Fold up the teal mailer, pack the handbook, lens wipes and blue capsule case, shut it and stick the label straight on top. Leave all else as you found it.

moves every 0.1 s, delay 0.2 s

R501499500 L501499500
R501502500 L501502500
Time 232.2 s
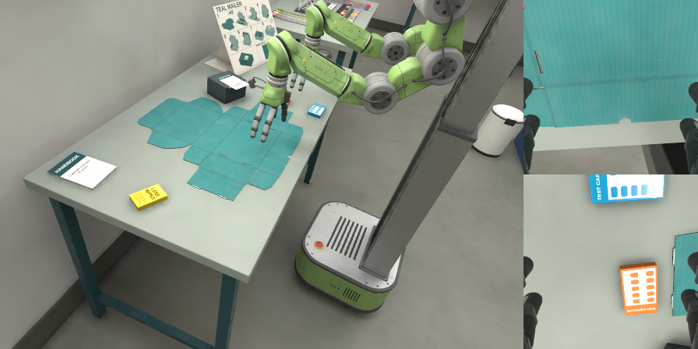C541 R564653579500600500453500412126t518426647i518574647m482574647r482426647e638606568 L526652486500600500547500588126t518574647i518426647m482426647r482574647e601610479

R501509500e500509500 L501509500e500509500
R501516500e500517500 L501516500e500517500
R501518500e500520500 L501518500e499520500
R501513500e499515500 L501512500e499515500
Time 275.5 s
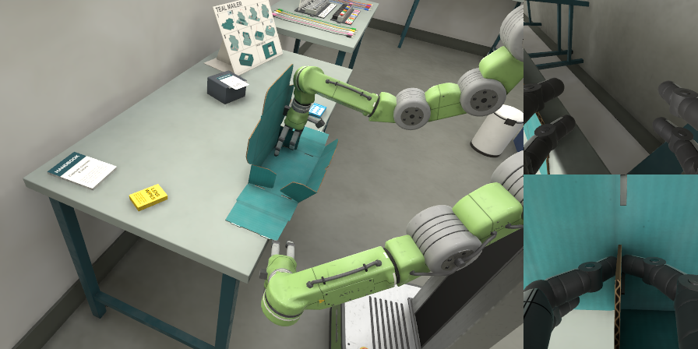C541 R548674497496599510461508408000t519501640i518515644m482574646r482462646e624614470 L536690383508563577492577437079t518548647i518452647m482462647r482548647e598615350

Rm500502500 L503458524498514501500m500482500
Rm500501501 L501459526498519501500m500488499
R506522499m500499502 L497461527499522500500
Rt500508494 L492468532499520499500
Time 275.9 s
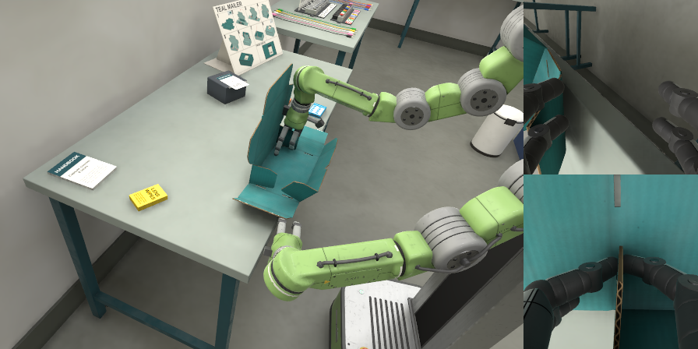C541 R547674497495599510462507408000t518501640i518515644m482573647r482462646e624614470 L537675389513563576485577438080t518548647i518452647m482451647r482548647e603618353

Rm500498502 L487475538499515498500m500498500
Rt500508493 L487482540499508496500m500499500
L491486537499502495500m500501500
L499493526500491494500m500502500
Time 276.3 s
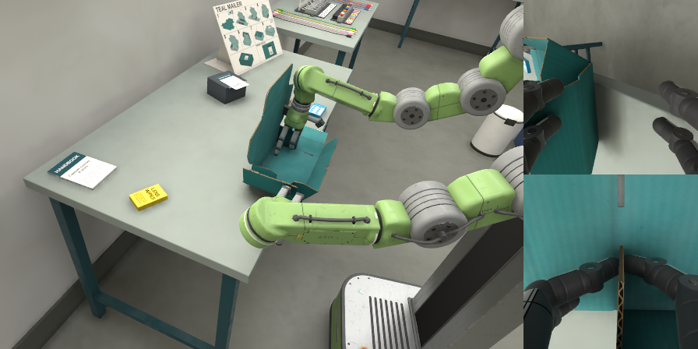C541 R548674498495599510462507408000t518502640i518516645m482574647r482462646e624614470 L536661402532564570470577443080t518548647i518452647m482447646r482548647e591608360

L507498514501482494500m500502500
L513502506501478493500m500501500
L513502504501478493500m500501500
L513502505501477493500m500502500
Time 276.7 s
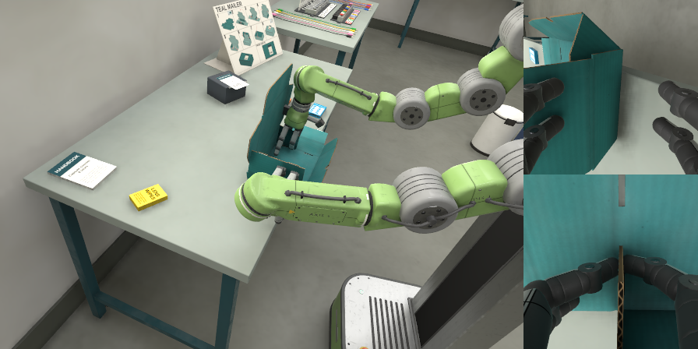C541 R548674498495599509462506408000t518501639i518515644m482575647r482462646e624615470 L535657413530562572481578441080t518548647i518452647m482450646r482548647e592608364

L513503505501477493500
L513503505501478493500
L513503505501478494500
L513502506501478494500i500499500
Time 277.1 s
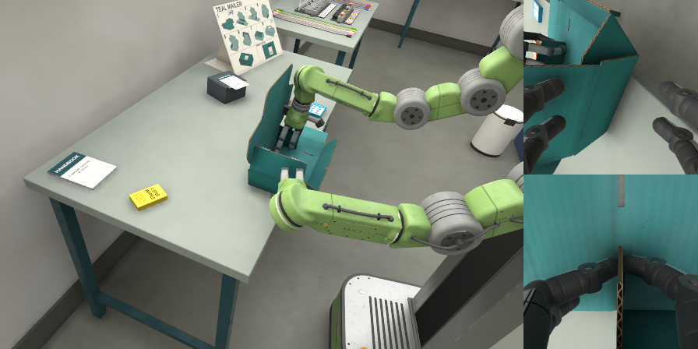C541 R548674498494599509462506408000t518501639i518515644m482575648r482462646e624615470 L540657415511559580508580440079t518548647i518453647m482451646r482548647e609619362

L512502506501478493500
L512502507501478493500i500499500
L512502507501479494500
L512503511501482495500
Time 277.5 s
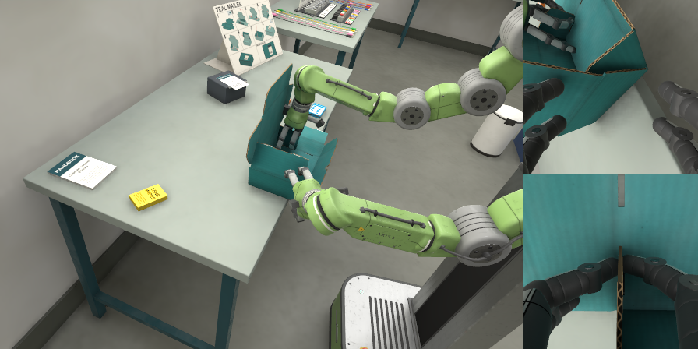C541 R548674498494599509462506408000t518501639i518515644m482575648r482462646e624615470 L545657417491558581534578448080t518548647i518452647m482451646r482548647e627625362

L511503515501486496500i500499500
L509504519499493498500
L505503521496500501500
L498502519493506503500
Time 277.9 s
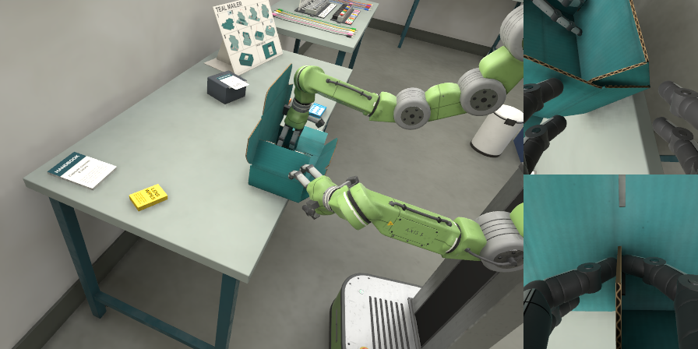C541 R548674498495599509461507408000t518501639i518515644m482575647r482462646e624615470 L551658421474558577552576461080t518548647i518452646m482451646r482548647e642628362

L492500516491509504500
L487501514492510501500
L483502513495510497500i500501501
L481503511497510495500
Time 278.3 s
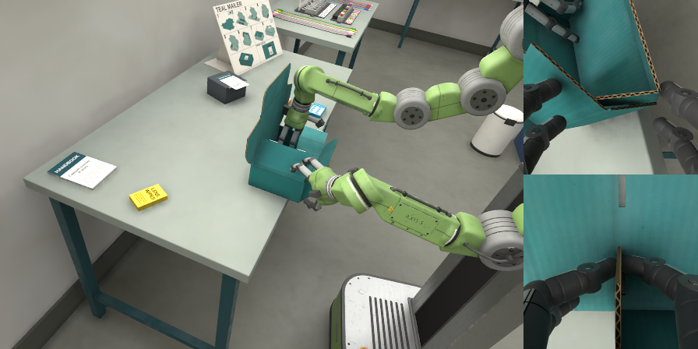C541 R548674498495599510462507408000t518501639i518514644m482575647r482462646e624614470 L551658428475563574548574453082t519549647i518451646m482451646r482548647e640627363

L482503510498509494500i500502501
L487502507499506496500t500498500i500503500
L493502503
R505522496 Li500503500
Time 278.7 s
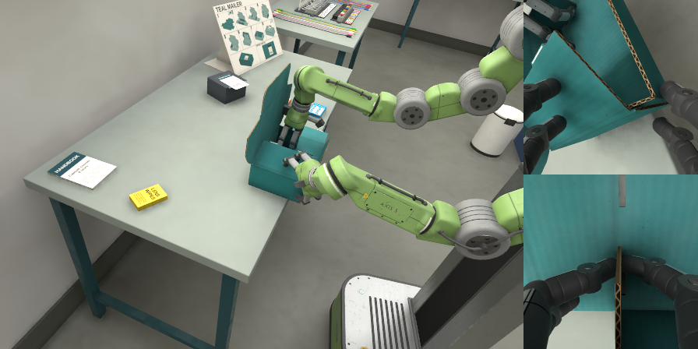C541 R548674498495599510462507408000t518501639i518514644m482575647r482462646e624614470 L546658432488567573545569444083t519549646i518450647m482451646r482548647e627624367

hold
L497503501498501500500
L498504504494504499500t499497501i500503501
L499505508489507498500i500504501
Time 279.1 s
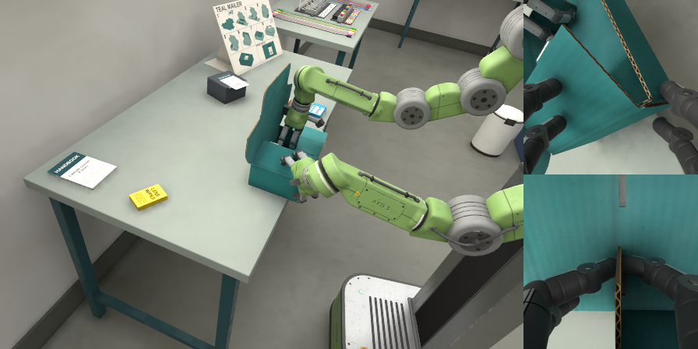C541 R548674498495599510462507408000t518501639i518514644m482575647r482462646e624614470 L545658433490567573545569443082t519549646i518451646m482451646r482548647e624623367

L499505510486508499500
L499505510484508500500i500503500
L500506509484508502500t500497500
L500507508485508503500i500499500m500502501
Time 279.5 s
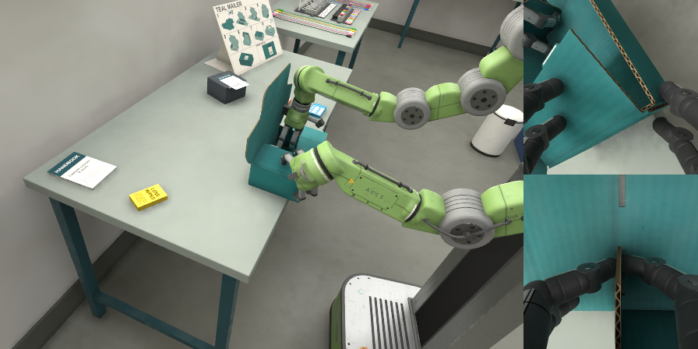C541 R548674498495599510462507408000t518501639i518514644m482575647r482462646e624614470 L545659435496576565541560432080t518549647i518453647m482451646r482548647e620621371

L501508506485508503500i500498500m500503501
L500507504485508504500m500504501
L500507501486509505500t500497499
L500506497486510504500m500505501
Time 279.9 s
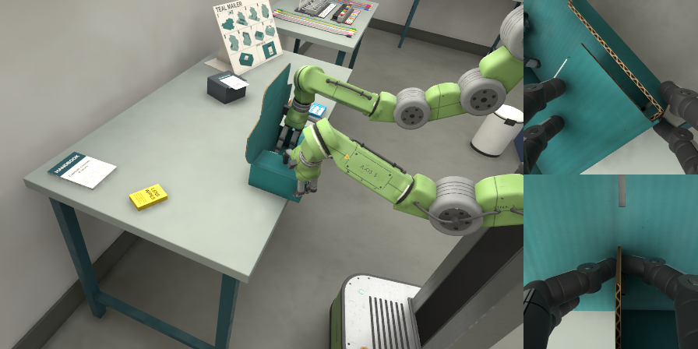C541 R548674498495599510462507408000t518501639i518514644m482575647r482462646e624614470 L546660437499588548531546417078t518548647i518454647m482449646r482548647e616618376

L500506491486511504500m500505501
L500504488488510504500t500501500m500506501
L500503490492507502500m500507501
Lt500503501m500509501
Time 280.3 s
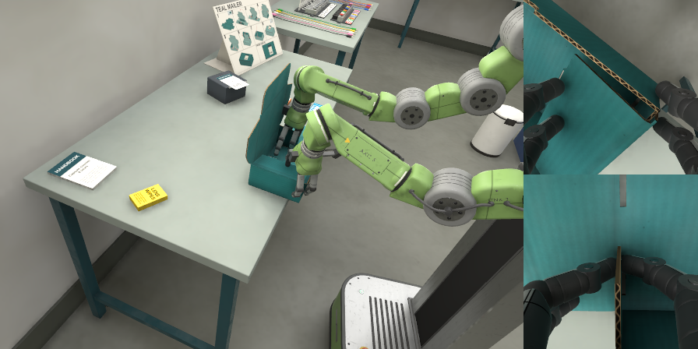C541 R548674498495599509462507408000t518501639i518514644m482576647r482462646e624614470 L547662436497595531517531406076t518545646i518453647m482449647r482548647e615616380

Lm500510500
Lt500501500m500510500
Lm500511500
hold
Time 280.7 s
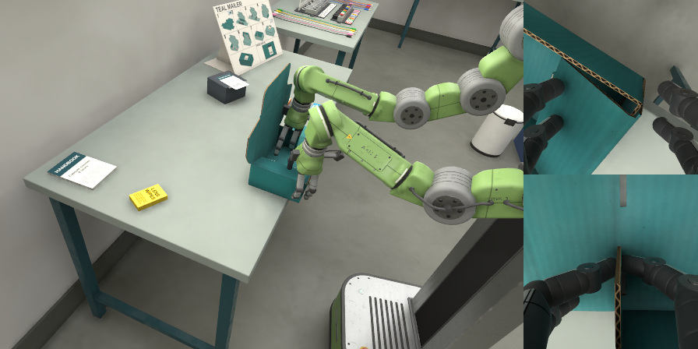C541 R548674498495599509462507408000t518501639i518514644m482576647r482462646e624614470 L548662434496597525510525404079t518548647i518453647m482449647r482548647e615616380

L497504498498503499500t500496500i500504500m500502500r500496500
L494504499496509499500m500499500r500495500
L492504500495515500500i500504500r500495500
L492505501494518500500t500497500i500504500r500495500
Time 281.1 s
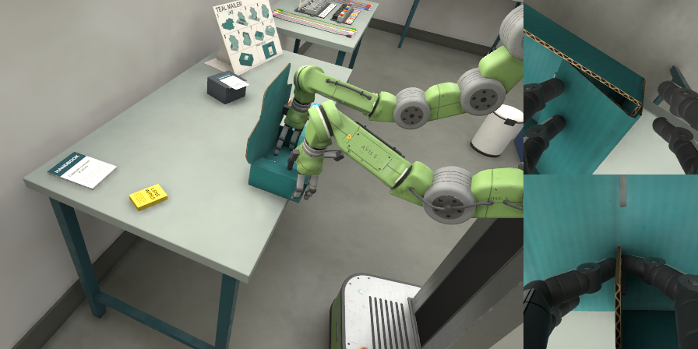C541 R548674498495599509462507408000t518501639i518514644m482576647r482462646e624614470 L548662433497597524509524403077t518547647i518453647m482450647r482547647e615616381

L491505502494518500500t500496500i500500499r500495500
L490504502494517500500t500496500r500495500
L489504502494517501500t500495500r500495500
L486505502494515504500t500495500r500495500
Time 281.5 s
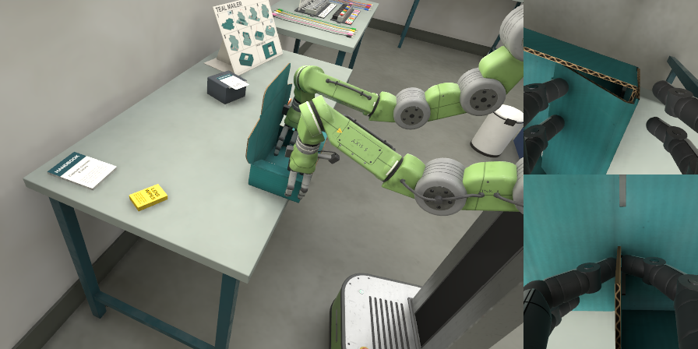C541 R548674498495599509462507408000t518501639i518514644m482576647r482462646e624614470 L545663434501598517486517402070t518542647i518456647m482449647r482541647e610613384

L482506502494512507500t500495500i500501501r500495500
L478506502495506510500t500495500r500495500
L477506502498501514500t500495500i500501501r500495500
L481508501500499516500t500495500i500501500r500495500
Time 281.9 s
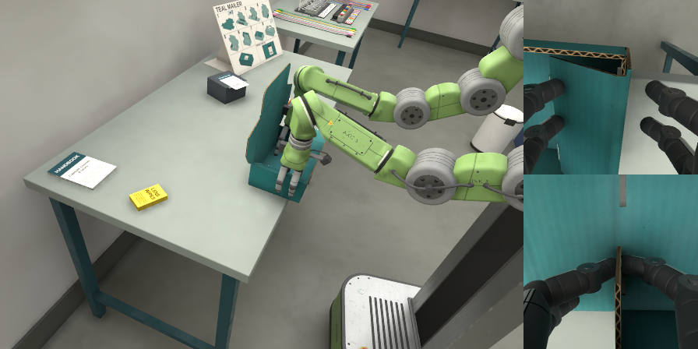C541 R548674498495599509462507408000t518501639i518514644m482576647r482462646e624614470 L540665434499600509465508407067t518536647i518453646m482449647r482535647e605610388

L487510500501499517500t500495500i500501500r500495500
L492510500503499518500t500495500i500501500r500495500
L496511499504499519500t500495500i500501500r500495500
L498511499505499519500t500495500r500495500
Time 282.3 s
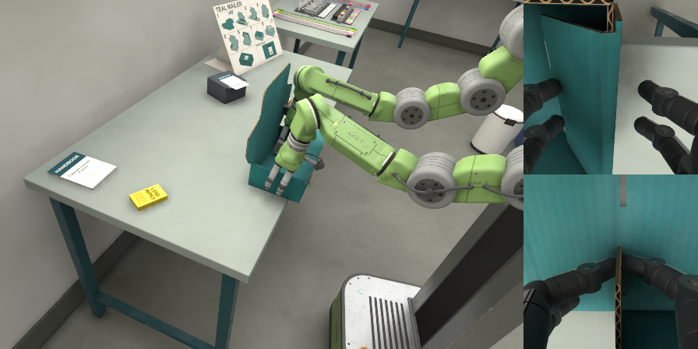C541 R548674498495599509462507408000t518501639i518514644m482576647r482462646e624614470 L533667435479597508463499407063t518530647i518451646m482449647r482530647e609614388

L499510499504499516500t500495500r500495500
L499507499503500509500t500495500r500495500
L498504500501500504500t500495500r500495500
Lt500495500r500495500
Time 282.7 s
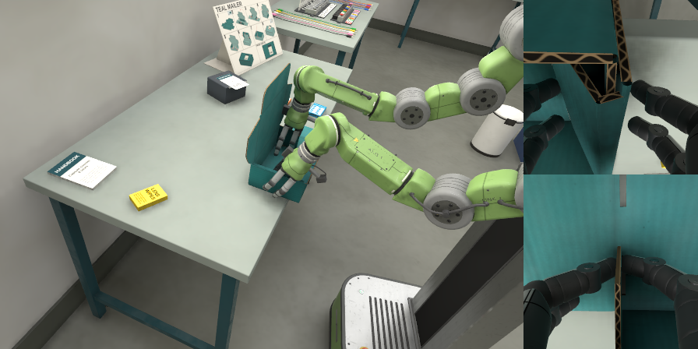C541 R548674498495599509462507408000t518501639i518514644m482576647r482462646e624614470 L531670435455589513465496406057t518523647i518450646m482449647r482524647e621622382

L498502500t500495500r500495500
Lt500495500r500495500
Lt500495500r500495500
Lt500495500r500495500
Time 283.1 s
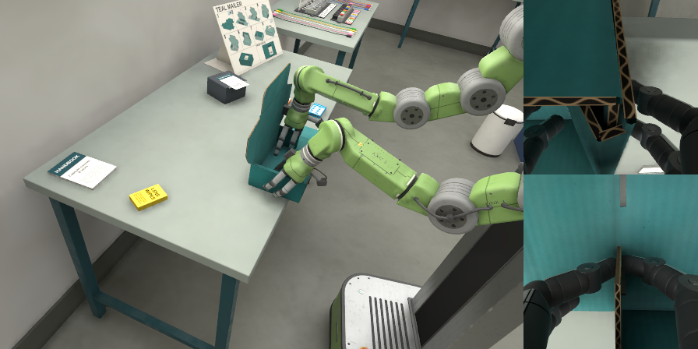C541 R548674498495599509462507408000t518501639i518514644m482576647r482462646e624614470 L531671435452587514465496406051t518517647i518450646m482449647r482518647e622623381

Lt500495500r500495500
Lt500495500r500494500
Lt500495500r500494500
Lt500495500r500494500
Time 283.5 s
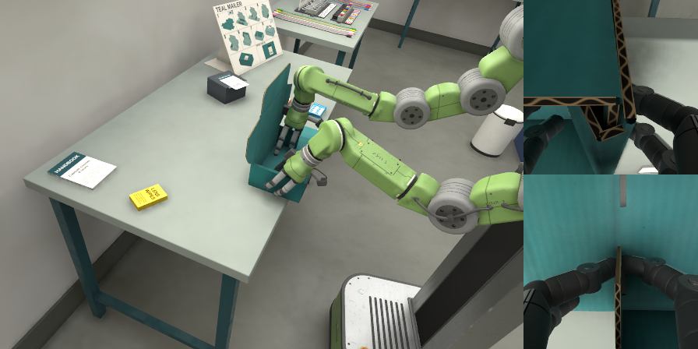C541 R548674498495599509462507408000t518501639i518514644m482576647r482462646e624614470 L531670435452587514465496406045t518510647i518450646m482449647r482512647e622624381

Lt500492496i500515500m500514500r500488494
Lt500482489i500535496m500533496r500474484
Lt500474481i500550487m500547488r500464471
Lt500476483i500538489m500537488r500466473
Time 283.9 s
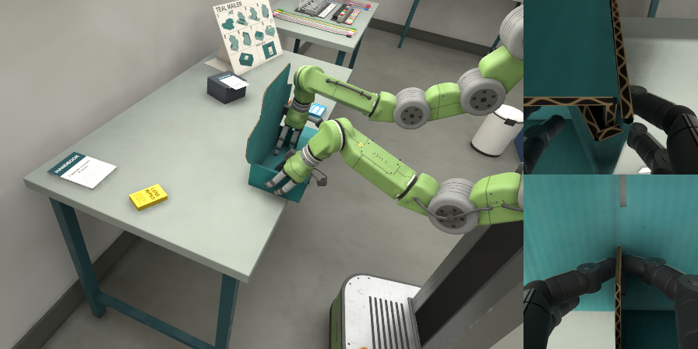C541 R548674498495599509462507408000t518501639i518514644m482576647r482462646e624614470 L531671435452587513465495406038t518505647i518451646m482452647r482506647e622624381

Lt500475486i500523491m500527489r500465475
Lr500466476
Lt500507502i500488501r500475484
Lt500515502i500483503m500528488
